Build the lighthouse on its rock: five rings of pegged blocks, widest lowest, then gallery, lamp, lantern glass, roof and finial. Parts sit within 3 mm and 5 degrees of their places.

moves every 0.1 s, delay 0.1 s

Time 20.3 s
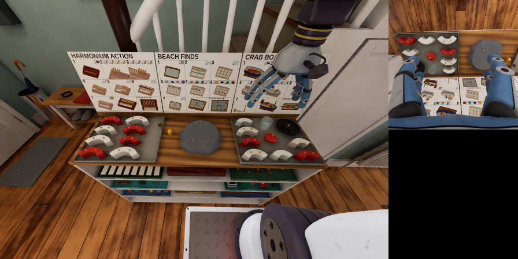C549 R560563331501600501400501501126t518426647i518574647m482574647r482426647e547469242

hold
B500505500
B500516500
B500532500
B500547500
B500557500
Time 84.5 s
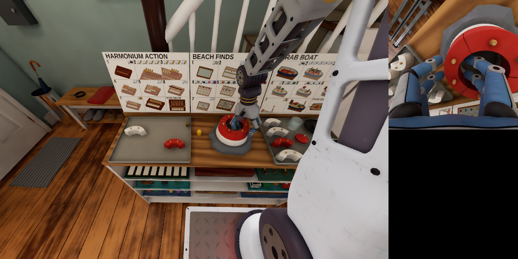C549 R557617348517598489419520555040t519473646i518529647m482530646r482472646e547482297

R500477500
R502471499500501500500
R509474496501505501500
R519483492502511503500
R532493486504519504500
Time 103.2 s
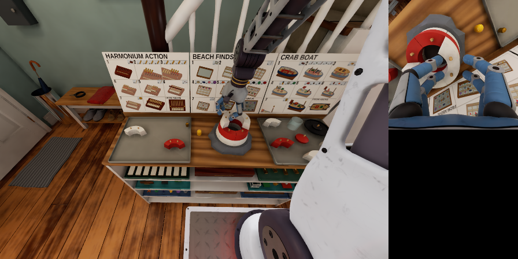C549 R537601361493600505417492555038t518473646i518527646m482527646r482473646e545478288

R465487501499481499500i500501500
R450496501499474498500
R441499501499469498500
R436501502499466497500
R435500502500465498500
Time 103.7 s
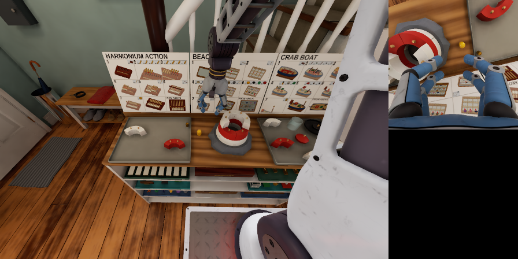C549 R514597362496600501402496517040t518472647i518528646m482528646r482472647e538478287

R435500501500465498500
R435501501500465498500
R435501501500465498500
R435501502501465499500
R435506502501465499500
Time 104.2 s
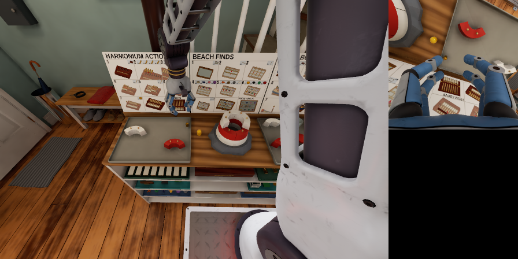C549 R478597363501600500413501451040t518472647i518528646m482528646r482472647e518484293

R435512501502465499500
R435522501502465499500
R435529501502465499500
R436536501502465499500
R437537500503466500500
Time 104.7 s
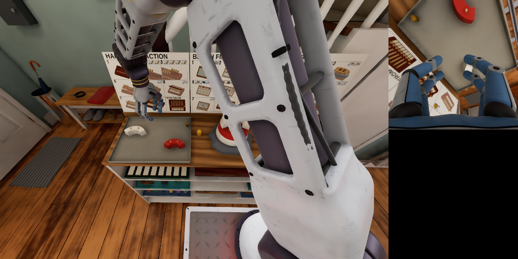C549 R448606363503600504452505412040t518472647i518528646m482528646r482472647e502495299

R441536501503469501500
R449532501502473501500
R465523501502481501500
R479514501502489501500
R490506501501494501500
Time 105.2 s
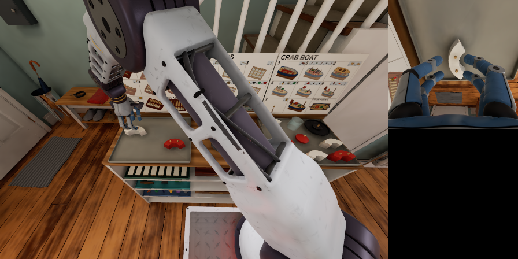C549 R423622363501600508497508400040t518472647i518528646m482528646r482472647e484512303

R495503501
hold
hold
R501500500500500500500
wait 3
R501503500
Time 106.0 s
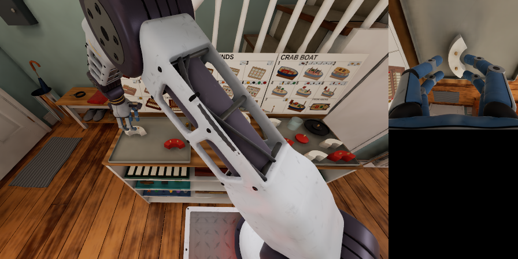C549 R421623364500600509500509400040t518472647i518528646m482528646r482472647e482514303

R501506499500499500500
R501512499
R501515499
R501518499
R500517500t501502500i500499500m500499500r500503500
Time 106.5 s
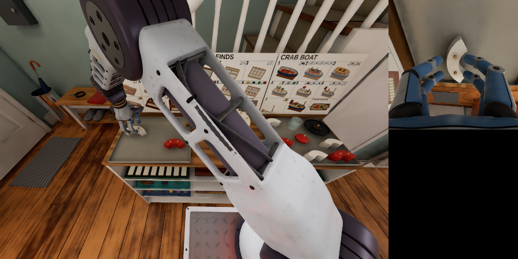C549 R421629363500600509501509400040t518472647i518528646m482528646r482472647e481516304

R500514500t501505500i500496500m500496500r500506500
R500509500
R500504500t500505500i500496500m500496500r500506500
Rt500505500i500496500m500496500r500506500
Rt500506498i500492498m500492498r500509497
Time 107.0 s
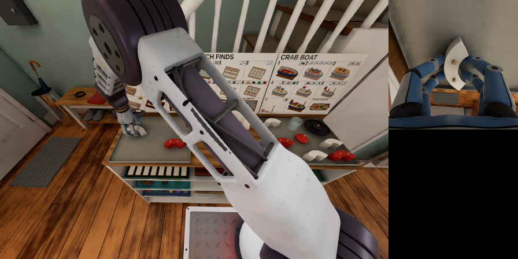C549 R421633363500600509501509400031t519478647i518525647m482525647r482478647e480518305

Rt500517493i500475491m500475491r500525489
Rt500527486i500461480m500460480r500539478
Rt499529484i500458476m500457476r500541475
Rt499528486i500459477m500458477r500541476
Rr500540477
R500499500
R501493500
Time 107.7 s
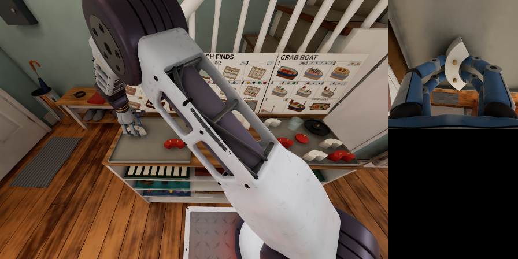C549 R421633363500600509501509400026t519481645i518523646m482523646r482481646e480518305

R504484499500503500500
R514469498500511500500
R526457496500520500500
R543448493500532500500
R555448490500541500500
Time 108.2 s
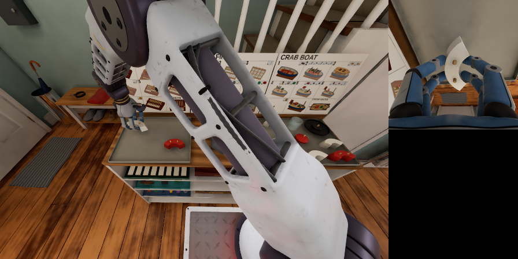C549 R432617362502600509475509404026t519481645i518523646m482523646r482481646e489505301

R563447489499547499500
R565450489499549499500
R567460489499550499500
R567472489499550499500
R567486489499551499500
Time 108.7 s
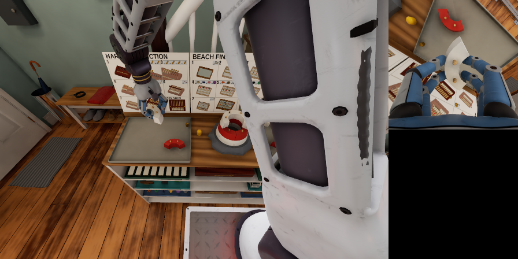C549 R465595356507600504411508455026t519481645i518523646m482523646r482481646e512485290

R567495489500551500500
R567500489500550500500
R567500489499550499500
R567500489499550499500
R567499489500550499500
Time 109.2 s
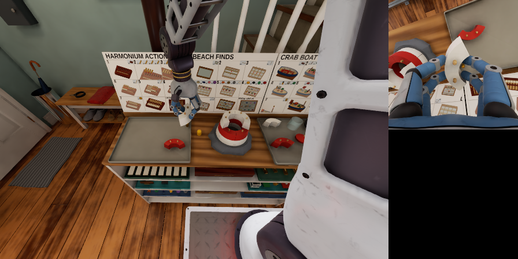C549 R496594351507600497406507533026t519481645i518523646m482523646r482481646e526478284

R567499489500550500500
R566500489500549500500
R566500489500549499500
R563500489500547499500
R554503491500541499500
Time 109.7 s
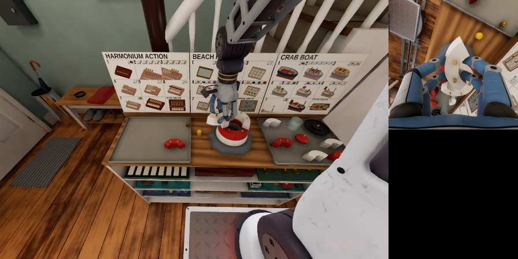C549 R530593345502600494465506594026t519481645i518523646m482523646r482481646e541473276

R542508493500532499500
R526518496500519499500
R513524498500509499500t499527487i500458476m500458476r500539478
R504522500500503499500
R501514500
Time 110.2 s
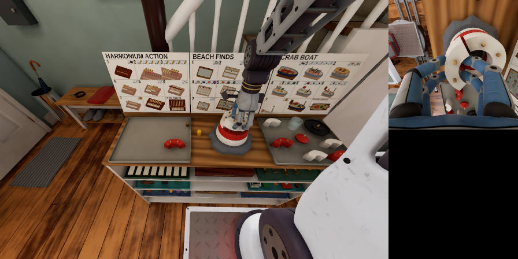C549 R545601342499600493506507600026t519481645i518523646m482523646r482481646e547473277

R500507500
hold
R500500500
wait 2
R501502502
R501503503501500500500
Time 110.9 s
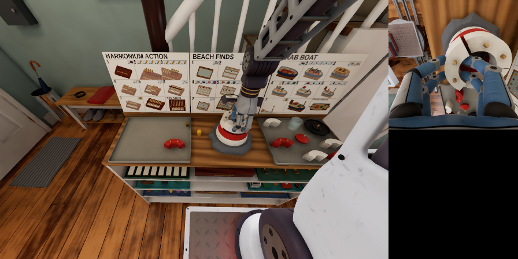C549 R545604343500600494505506600026t519481645i518523646m482523646r482481646e547474280

R502504503
R501504502501500501500
R501505502
R500505501
R500505500
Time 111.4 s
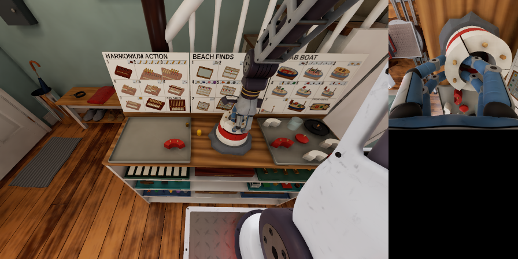C549 R546606344499600495505505600026t519481645i518523646m482523646r482481646e547475282

R500505500
R500505500
R500505500
hold
hold
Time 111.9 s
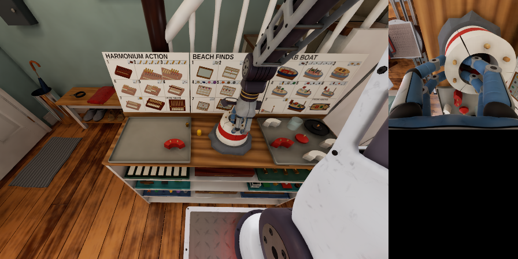C549 R546608344499600495505505600028t519479646i518523646m482524646r482479646e547476284

hold
Rt500514495i500477491m500476491r500521492
R500501500t500499500i500499500m500499500r500501500
Ri500501500m500501500r500499500
hold
Rt500500499
Ri500501500m500500499r500500499
Rt500497500i500503500m500503500r500497500
Rt500497500i500503500
R500499500t500497500i500503500m500503500r500497500
R500492500t500499500i500501500m500501500r500499500
R500484500t499497501i500501500m500502500r500496500
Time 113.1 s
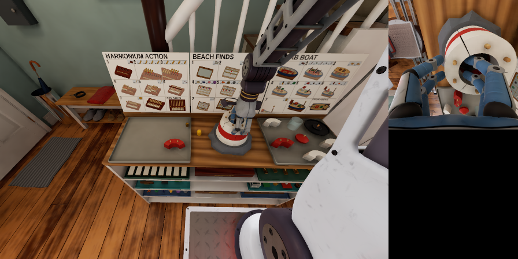C549 R546608344499600495505505600038t519475645i518528646m482529646r482475646e547475283

R502476499t499497501m500501500
R507472499t499497501m500501501r500496501
R520478497501500500500
R534488495t500499500
R549496492501500500500t500499500
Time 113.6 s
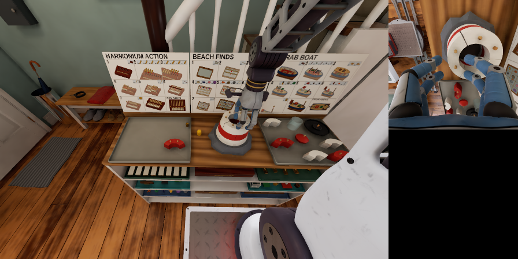C549 R550598343499600496505505600041t518472646i518529646m482530647r482471646e548473275

R559499491502500499500
R566500490503499499500
R567500489
R568500489502499499500
R567500489502499499500
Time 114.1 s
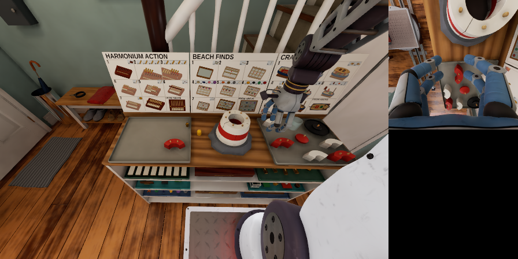C549 R579597339499600499505501600042t518471646i518529646m482530647r482470647e556472272

R568500489502499499500
R568502490502500499500
R568504490502500499500
R568509490502499498500
R568519490502499498500
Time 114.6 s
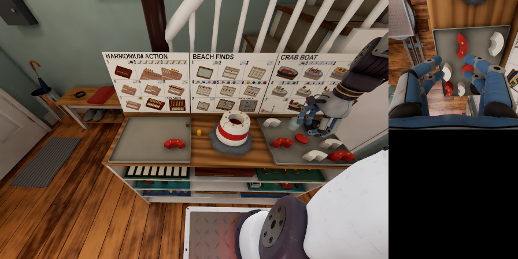C549 R614597333499600503504497600042t518471646i518529646m482530647r482470647e569475274

R568528490503499499500
R568536490
R567538490502500499500
R562539491502500499500
R555535491502500499500
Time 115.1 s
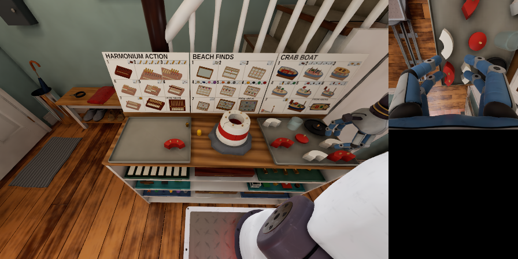C549 R648611328499600506502494600042t518471646i518529646m482530647r482470647e592485281

R540526495502499498500
R524516497
R511507499
R506504500
R502501500
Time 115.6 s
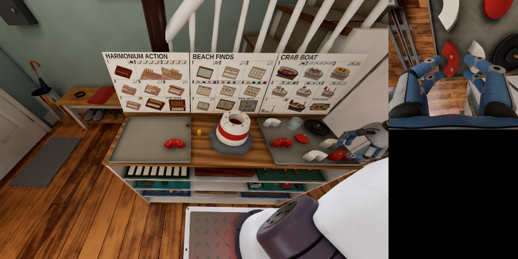C549 R666623325500600509501491600042t518471646i518529646m482530647r482470647e607495283

hold
hold
hold
hold
R500503500
R500506499500500501500
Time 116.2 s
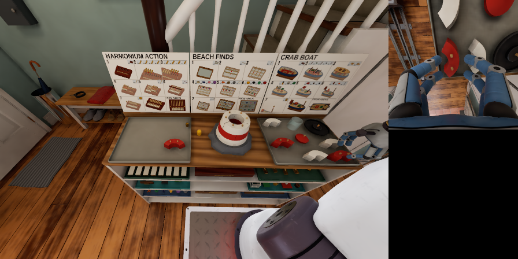C549 R667623325501600509501491600042t518471646i518529646m482530647r482470647e607496283

R500512499
R501516499
R500518500
R500517500t500501500i500499500m500498500r500502500
R500514500t500504500i500496500m500495500r500505500
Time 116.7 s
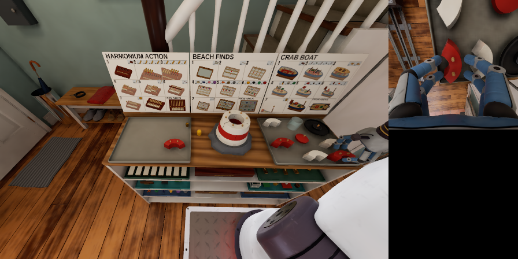C549 R667630324500600509501491600042t518471646i518529646m482530647r482470647e610499285

R500509500m500495500r500505500
R500504500t500504500i500496500m500495500r500505500
Rt500504500i500496500m500495500r500505500
Rt500499501i500496501m500499500r500501500
Rt500505498i500492498m500491497r500509497
Rt500517493i500475490m500474489r500526489
